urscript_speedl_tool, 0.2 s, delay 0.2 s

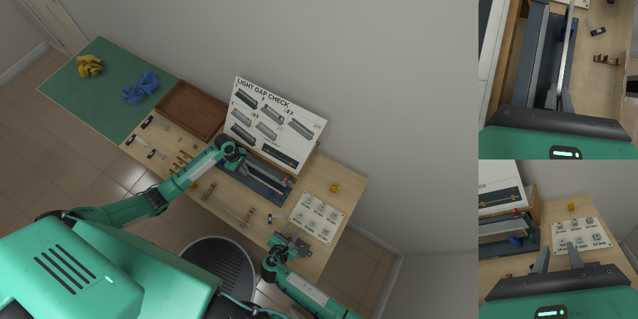R 152 1035 124, 48 53 70, 82 0 -57, 36. L -39 1074 393, 37 89 -26, -56 0 -83, 8. Base. Camera 2022, -6 92 39, 100 6 0

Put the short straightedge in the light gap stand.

speedl(in_tool([0.000, 0.000, 0.000, 0.00, 0.00, 0.00]), a=5) # right
rq_move(172) # right
speedl(in_tool([-0.013, -0.003, 0.032, 0.00, 0.00, 0.00]), a=5) # left
rq_move(255) # left
set_base([0.000, 0.000, 0.00])
